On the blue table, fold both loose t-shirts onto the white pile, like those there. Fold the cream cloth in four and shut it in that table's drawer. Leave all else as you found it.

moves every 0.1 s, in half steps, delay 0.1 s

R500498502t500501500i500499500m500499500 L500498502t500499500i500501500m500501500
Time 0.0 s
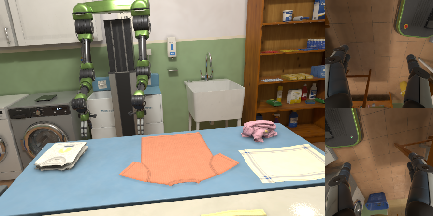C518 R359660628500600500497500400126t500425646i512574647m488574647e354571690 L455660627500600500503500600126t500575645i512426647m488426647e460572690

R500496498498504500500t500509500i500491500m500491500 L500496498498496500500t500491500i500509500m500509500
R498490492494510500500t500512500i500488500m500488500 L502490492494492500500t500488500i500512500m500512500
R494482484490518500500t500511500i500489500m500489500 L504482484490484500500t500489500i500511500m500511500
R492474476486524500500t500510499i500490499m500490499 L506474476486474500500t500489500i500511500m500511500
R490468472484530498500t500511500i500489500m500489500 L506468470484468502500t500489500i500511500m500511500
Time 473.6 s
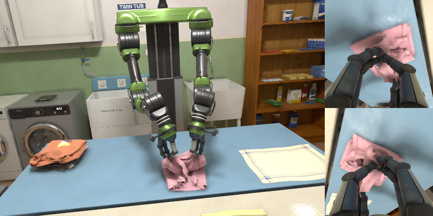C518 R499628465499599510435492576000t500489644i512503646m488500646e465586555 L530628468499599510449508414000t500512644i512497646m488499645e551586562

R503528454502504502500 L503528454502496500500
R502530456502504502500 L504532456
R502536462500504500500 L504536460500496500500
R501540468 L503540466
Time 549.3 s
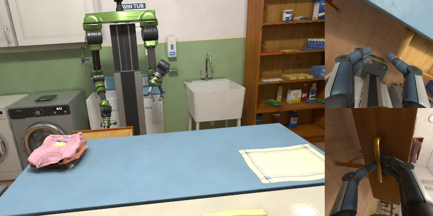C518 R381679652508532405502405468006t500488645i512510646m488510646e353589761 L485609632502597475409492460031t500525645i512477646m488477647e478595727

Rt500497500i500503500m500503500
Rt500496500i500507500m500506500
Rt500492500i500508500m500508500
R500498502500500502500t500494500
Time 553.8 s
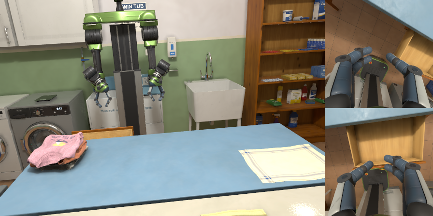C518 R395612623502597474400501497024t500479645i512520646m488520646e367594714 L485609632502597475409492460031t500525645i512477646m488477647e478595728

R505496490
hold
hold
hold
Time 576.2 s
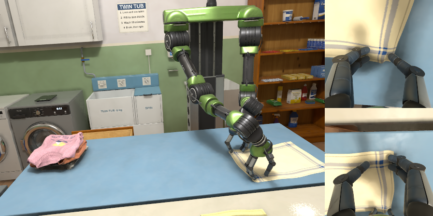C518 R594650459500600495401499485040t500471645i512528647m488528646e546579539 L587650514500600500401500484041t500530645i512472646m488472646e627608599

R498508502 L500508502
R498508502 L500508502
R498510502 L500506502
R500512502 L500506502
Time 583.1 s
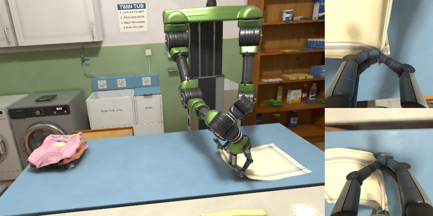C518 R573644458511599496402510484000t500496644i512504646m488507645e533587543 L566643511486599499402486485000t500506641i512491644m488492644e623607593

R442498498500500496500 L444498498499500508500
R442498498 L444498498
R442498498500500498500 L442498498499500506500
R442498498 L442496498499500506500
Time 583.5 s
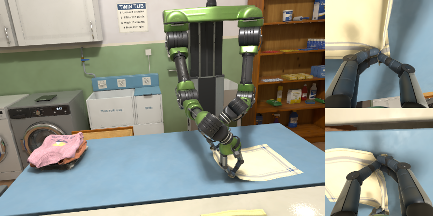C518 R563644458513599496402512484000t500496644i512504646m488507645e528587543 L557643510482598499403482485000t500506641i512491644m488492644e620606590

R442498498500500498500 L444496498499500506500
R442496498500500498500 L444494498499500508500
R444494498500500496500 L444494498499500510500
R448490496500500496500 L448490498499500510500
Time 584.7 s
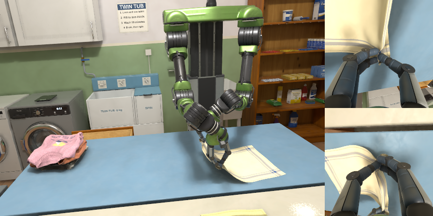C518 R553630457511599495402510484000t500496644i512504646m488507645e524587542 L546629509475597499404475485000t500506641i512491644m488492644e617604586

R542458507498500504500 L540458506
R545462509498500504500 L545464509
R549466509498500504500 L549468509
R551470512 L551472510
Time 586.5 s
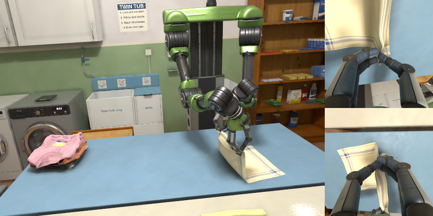C518 R573619460506600494401505484000t500496644i512504646m488507645e534586543 L566619512475597499404475485000t500506641i512491644m488492644e623606590

R531502511497500506500 L525502515500498502500
R541504514497500508500 L534504518
R549506515497500510500 L540508518
R552508518497500510500 L542510521500498502500
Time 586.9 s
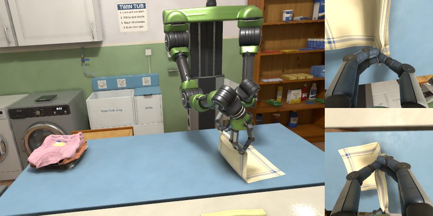C518 R577620461503600492401502484000t500496644i512504646m488507645e537586544 L570620514474597498405474485000t500506641i512491644m488492644e625607593

R551512516497500510500 L542512519500498504500
R551514516497500508500 L540514518
R549516515497500508500 L540516518
R549516515497498510500 L542518519500500502500
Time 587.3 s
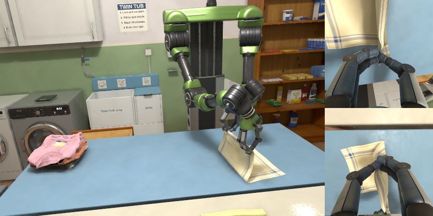C518 R585622463498600491401497484000t500496644i512504646m488507645e542586545 L577622517473596498405473484000t500506641i512491644m488492644e628608598

R549518513497498510500 L542520517500498502500
R549520513497500510500 L543522515500498504500
R547522513497500510500 L543524515
R545524511497500510500 L541526513500500504500
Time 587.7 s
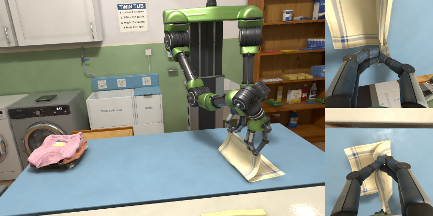C518 R593625465493599490402491483000t500496644i512504646m488507645e546585546 L584625519471596498406471483000t500506641i512491644m488492644e630609603

R543528511495500510500 L541528513
R541530509495500508500 L539530510500500504500
R539534508497500508500 L539534510500500504500
R537534508497500508500 L537536508500500504500
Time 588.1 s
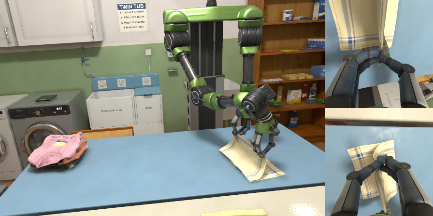C518 R600630466488598488402486484000t500496644i512504646m488507645e551584547 L590630520469595497406469483000t500506641i512491644m488492644e631609608

R535536508497500508500 L535538508500500504500
R535538508497500508500 L533540508
R531540507497500508500 L531542507500500502500
R531542507497500508500 L531542507500500502500
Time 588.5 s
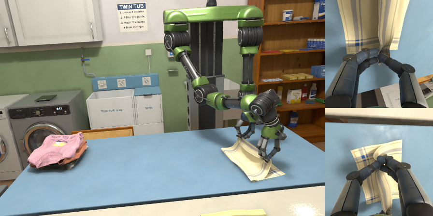C518 R607637467482598487403480484000t500496644i512504646m488507645e555582546 L597637521467594497407467483000t500506641i512491644m488492644e631609611

R530542505497500508500 L529542507
R528542505 L527542507
R523538507497500506500 L521538506
R517532506 L517534506
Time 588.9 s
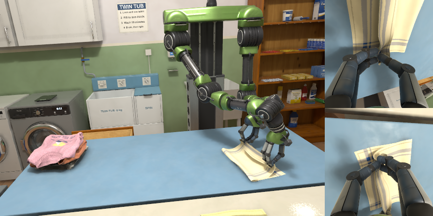C518 R611643468479597486404477484000t500496644i512504646m488507645e559579545 L601643522466594497407466483000t500506641i512491644m488492644e631609612

R511524505500500504500 L512526503
R508518503 L508518503
L504510502
R502504502
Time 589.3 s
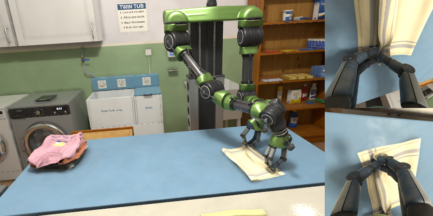C518 R613648468477596486405475484000t500496644i512504646m488507645e561577544 L603647522466594497407466483000t500506641i512491644m488492644e631609613

hold
hold
hold
hold
R496498502500500496500t500520487i500483491m500486493 L498498502499500494500t500487493i500513494m500512494
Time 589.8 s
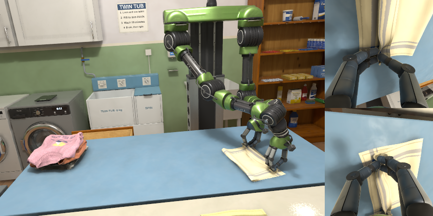C518 R613648468477596485405475484000t500496644i512504646m488507645e561577544 L603648522466594497407466483000t500506641i512491645m488492644e631609613

R496496502501500492500t500503496i500499497m500499498 L498494502499500490500t500501500i500501499m500499499
R496494502501500490500t500483500i500517500m500515501 L498492502500500486500t500517504i500486502m500485502
R498492502501500488500t500481501i500518500m500521502 L500492502502500484500t500523505i500481502m500480502
R500492502501500488500t500473502i500525501m500521502 L498492500502500482500t500522504i500481502m500481502
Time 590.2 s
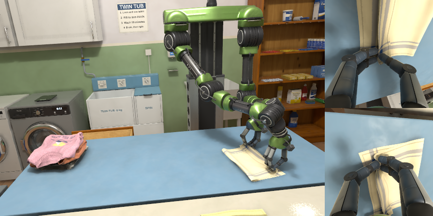C518 R613647468481597486404479484014t500485644i512514646m488517646e559579545 L604647522472596497405472483019t500518644i512482646m488482646e631609613

R500492502502500486500t500485501i500515501m500512501 L498492502502500482500t500512502i500489501m500489501
R498492504502500486500t500493500i500508500m500504500 L498492502502500482500t500504500i500496500m500496500
R498492502502500486500i500501500 L500492502500500482500
Rt500501500
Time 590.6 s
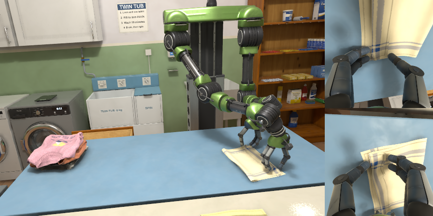C518 R613646468488598487402486484041t500470645i512528646m488528646e557581546 L604646522482598498403482483040t500529645i512472647m488472646e631609612

R498496502
hold
hold
L498498502
hold
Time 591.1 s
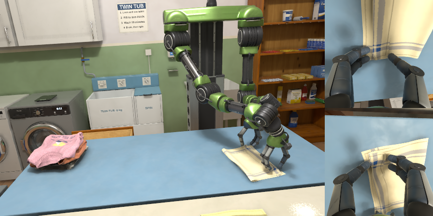C518 R613646468491599487402489484040t500471645i512528646m488528646e556581546 L604646522485599498403485483040t500529645i512472647m488472646e631609612

Rt500495500i500505500m500505500 L498498502500500498500t500505500i500495500m500495500
R498498504500500496500t500494500i500506500m500506500 L496500502501500494500t500506500i500494500m500494500
R496500504503500492500 L492500499501500488500
R494500503505500490500 L490500499502500484500
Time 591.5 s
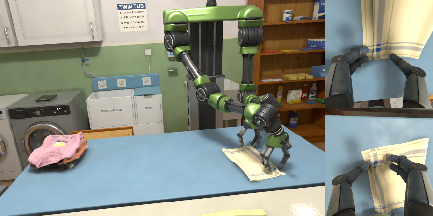C518 R613646469492599488402490484049t500466645i512532646m488533646e555582546 L604646522487599498402487483050t500534645i512467647m488467646e631609611

R494500501505500489500 L490502499502500482500
R494500501505498489500 L492502499502500482500
R496502502505498489500 L494504501502500482500
R498506502 L494506501
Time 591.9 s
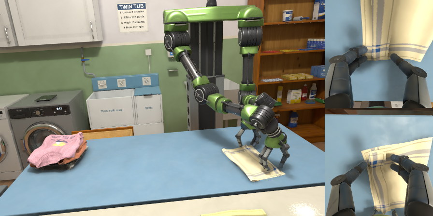C518 R613647469498600491402497483051t500465645i512533646m488534646e554582546 L603647522497600500402497483052t500535645i512466647m488466646e631609610

R498508504503500494500 L496508502501500492500
R500510502 L498510502
R498510502 L500510502
L500508502
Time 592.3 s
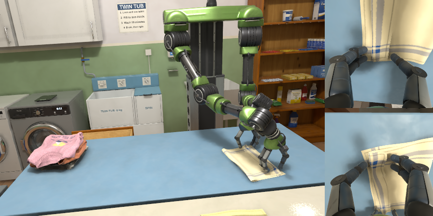C518 R613649469501600492402499483051t500465645i512533646m488534646e553582545 L602648522501600500402501483052t500535645i512466647m488466646e630609609

R498502502
hold
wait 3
R500500502 L498500502
R500502502 L498502502
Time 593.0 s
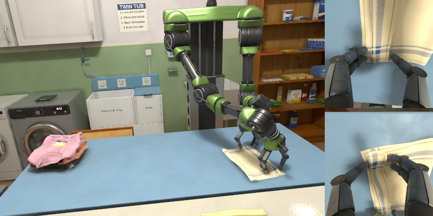C518 R613649469501600492401499483051t500465645i512533646m488534646e553582545 L603649522501600500402501483052t500535645i512466647m488466646e630609609

R500504502
R498504502 L500502502
R498504502 L500502502
R498504502 L500504502
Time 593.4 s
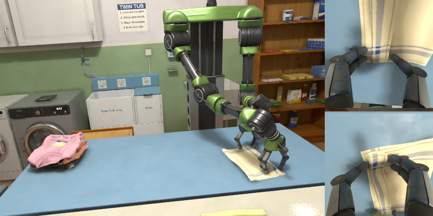C518 R613650469501600492401499483051t500465645i512533646m488534646e553582545 L602649522501600500402501483052t500535645i512466647m488466646e630609610

R498504502
R500504502 L500502502
L498502502
R500504502
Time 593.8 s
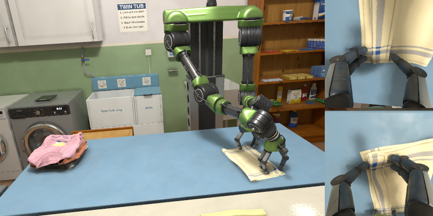C518 R613650469500600492401499483051t500465645i512533646m488534646e553581545 L603650522501600500402501483052t500535645i512466647m488466646e631609610

hold
R498504502m500500501
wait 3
R496504502t500491501i500509501m500509501 Lt500510500i500491500m500491500
R492504501t500487501i500513501m500516501 L494500499t500515500i500489500m500489500
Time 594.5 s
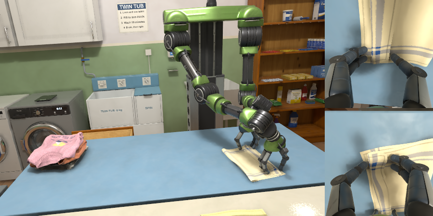C518 R613650469500600492401499483053t500464645i512535646m488534646e554581545 L602650522501600500402501483054t500536645i512465647m488465646e631609610

R488502501t500488500i500512500m500518500 L492502499t500515500i500490500
R484504500m500517500 L488502499t500511500
R484504500m500512499 L488500501
R484502500 L488500501
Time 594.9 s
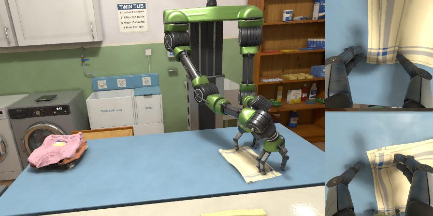C518 R611650468500600492401499483079t500452645i512546647m488551646e553582545 L601651522500600500402500483078t500551645i512456647m488456646e630609609

R486502500 L490502501t500501499
Rm500502500 L492502501t500499500
R494502503m500499500 Lt500498500
Rm500498501 Lt500497500
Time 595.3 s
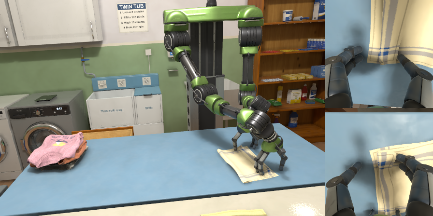C518 R610651468500600492401499483081t500452645i512547647m488553646e552582545 L600651522500600500402500483078t500551645i512455647m488456646e630609609

R498504504m500497501 Lt500497500
Rm500496501 Lt500496500
Rm500495501 Lt500496500
Rm500494501
Rm500493501 Lt500496501
Rm500492501
Rm500491501 Lt500496501
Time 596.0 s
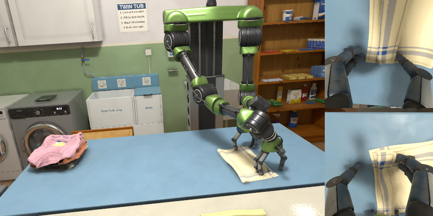C518 R610651468500600492401498483080t500452645i512547646m488551646e552582545 L599651522500600500402500483075t500547645i512455647m488456646e630609609

hold
Rm500491500
Rm500491500
R500502504502500496500 L502500500
R500496504507500493500m500493501 L502494500503500494500
R500494502509500491500 L500490500503500492500
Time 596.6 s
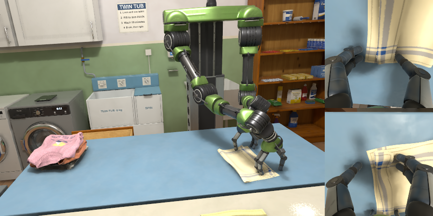C518 R609650468500600492401499483077t500452645i512547646m488545646e552582545 L600650522500600500402500483073t500546646i512455647m488456646e630609609

R500494502
R498496502505500494500m500498500 Lt500500499
Lt500502499
Rm500501500
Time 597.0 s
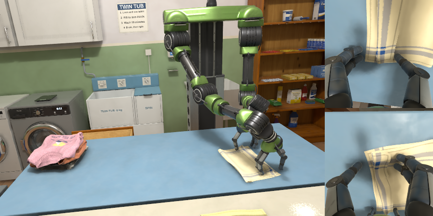C518 R610650468504600496402503483075t500452645i512547646m488541647e551581544 L600650521503600501402503483071t500544646i512455647m488456646e630609608

Rm500502500 Lt500502500
Rm500504500
Rm500504500
Rm500504500
Rm500504500
hold
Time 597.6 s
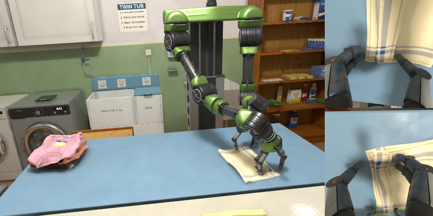C518 R610650468504600497402503483077t500452645i512547646m488546647e551581543 L600649521503600501402503483074t500546645i512455647m488456646e630609608

Rt500504500i500496500m500498500 Lt500496500i500503500m500504500
R498496502t500505500i500495500m500496500 L500498502498500500500t500495500i500505500m500505500
R498492502500500502500t500505500i500495500 L498498502t500495500i500505500m500505500
Rt500505500i500495500m500495500 Lt500495500i500505500m500505500
R498494502t500505500i500495500m500495500 Lt500495500i500505500m500505500
